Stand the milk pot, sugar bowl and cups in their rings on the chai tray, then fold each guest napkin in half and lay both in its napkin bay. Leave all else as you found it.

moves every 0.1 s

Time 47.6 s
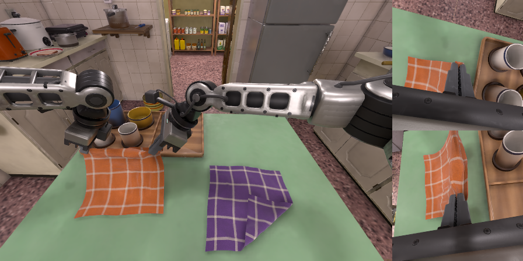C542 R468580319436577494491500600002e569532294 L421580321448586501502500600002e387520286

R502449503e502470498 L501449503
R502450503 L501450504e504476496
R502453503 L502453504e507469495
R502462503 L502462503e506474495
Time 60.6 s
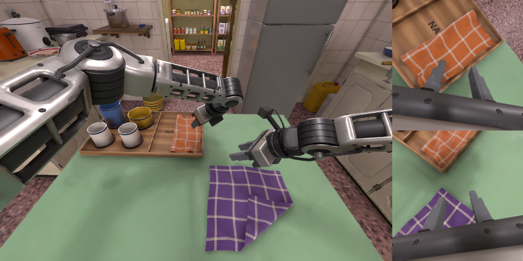C542 R531593326449574544567501575043e609513268 L502593362464582544577499564043e458525313

R510501495499493499500e493479498 L502501489499494499500
R509501494499493499500e492479499 L502501489499494500500
R510501496500493499500e502494495 L502501488499493500500
R515501496501491499500e527529481 L503501484500491500500
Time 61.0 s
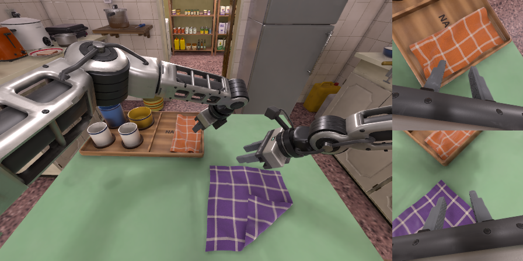C542 R536593324446575538558501581043e608507267 L503593357460583539569500572043e460526313

R519502492500489500500e537546472 L505501479500489500500
R523503490499487500500 L507502475499487499500
R522504490500484499500 L507504470499484499500
R523505491500481499500 L509506466499482499500
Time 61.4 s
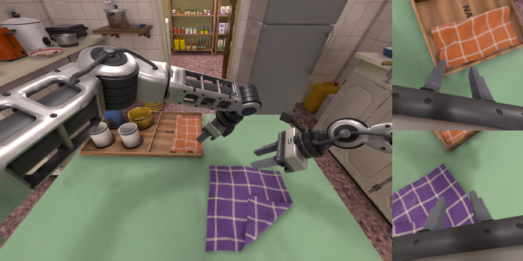C542 R546595320440576526540501592043e620523256 L506595345454584529552500585043e464527312

R524506491500481499500 L512507464499482499500
R523507491500481499500 L512507464499482499500e515508496
R522507491500481499500 L512507463499482499500e515508496
R523509491500482500500 L512508464500482499500e513509496
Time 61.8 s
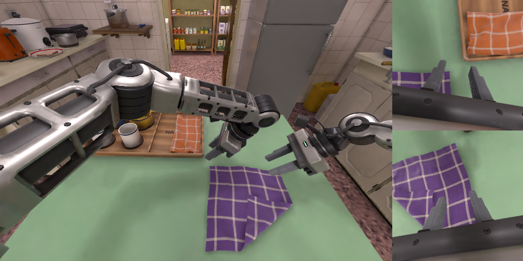C542 R556598316436576508513501599043e622530252 L511598329449585515527500596043e470531310

R522513491500483500500 L512513466500483499500e513511495
R518519492500486499500 L510519472499486500500
R510526496500491499500 L506526484499492500500
R504529498 L502529494500497499500
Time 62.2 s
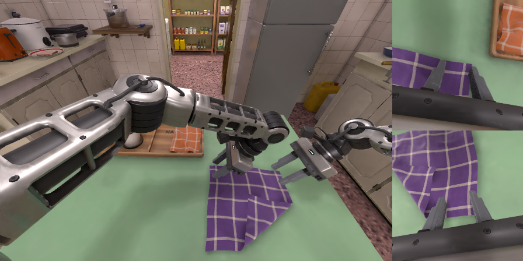C542 R562607314435576496496502600043e621534254 L515607319448585506511500599043e475537308

R501524500 L500525499500499499500
R500516500 L500516500
R500508500 L500507500
L500504500500500500497
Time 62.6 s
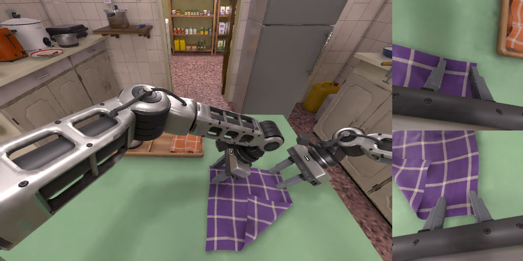C542 R563612314435576497496501600043e621538256 L515612319448585505510500599043e476541308

L500504500500500500496
hold
hold
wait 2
R500504500499499499490 L500503501500500500493
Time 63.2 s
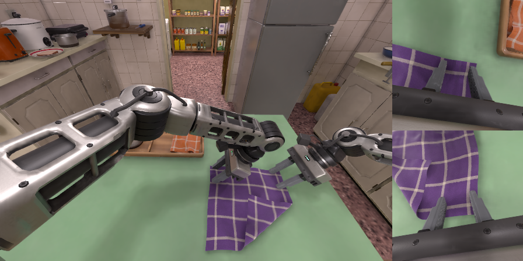C542 R563611314435576497496500600043e621538255 L515612319448585505510500600033e476541308

hold
R500504500499499500490 L500503501500499499490
hold
R499504500499499499500 L500503502500499500490
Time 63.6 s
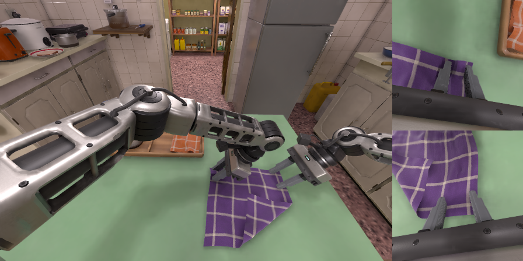C542 R563611314435576496494500600033e620538256 L515612319448585505509500600015e476541308

L500503501500499500490
R499504498499499499490 L499503501500499499493
R499504498499499500490 L499503501500499499493
R500504498499499500490
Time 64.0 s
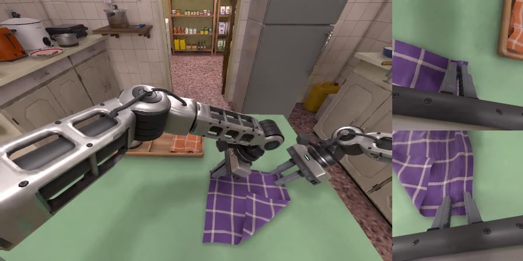C542 R562611314435576496493500600023e620538256 L515612319448585504507500600007e476541308

R500504498499499499490
R500504498499498499493 L499502501500499500500
R500502498499498499493 L499501501
R500500498498499499495 L499499501500499500495
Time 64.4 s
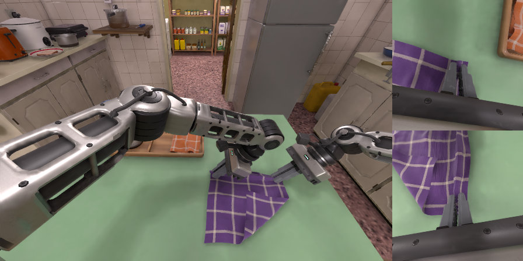C542 R562611314436576494491500600004e620538256 L515612319448585503506500600002e476541307

R500496498 L499495501
R500492499500499500500 L499491500
L500493500
R501498500
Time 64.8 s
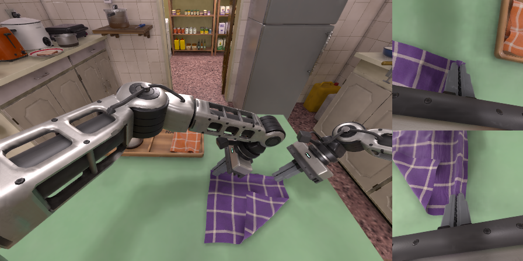C542 R562609314436576493490501600002e620537256 L515609319448586503505500600002e475540308

hold
hold
R500489500500503500500e503491495 L499489500500502501500
R499476501500506500500 L500477500499504501500
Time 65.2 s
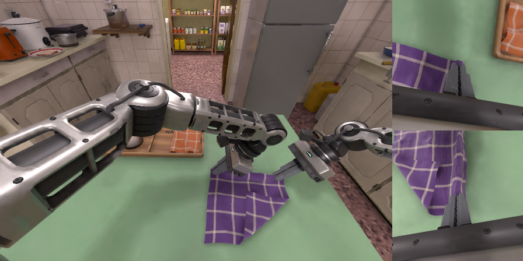C542 R562606314435576495493501600002e620536255 L515606319448585504508500600002e475539308

R499463502501505499500e504491495 L499465501500504500500e497472503
R498456502501503499500e505482490 L498457502500502500500e497461501
R497450502e503478492 L497450503e497457499
R497448502e501481495 L497448503e498455495
